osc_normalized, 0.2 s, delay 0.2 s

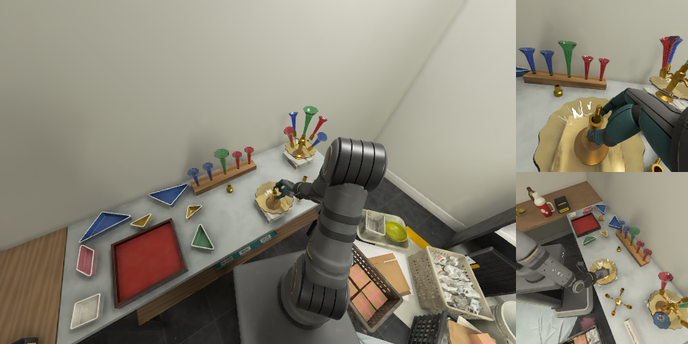R 448 -5 111, 5 57 -82, 100 -8 0, 16, tips 13 20 104, 13 59 106, 6 37 61. Camera 37 181 769, 63 -16 -76, -21 -98 3

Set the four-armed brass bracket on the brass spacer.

[0.002, -0.035, 0.097, 0.000, 0.000, 0.000, 0.51, 0.000, -0.021, 0.000, 0.000, 0.013, 0.000, 0.000, 0.000, 0.000]
